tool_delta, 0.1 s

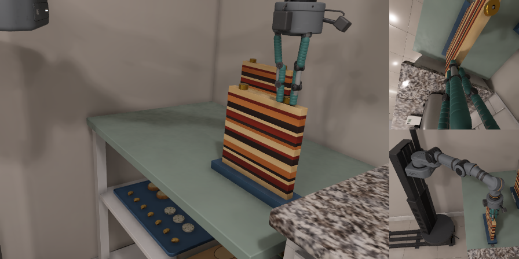R 221 180 752, 3 100 -1, -25 2 97, 23. Base. Camera 442, 2 34 94, 100 -5 0

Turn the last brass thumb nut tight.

R500501500500500500508 B500500500
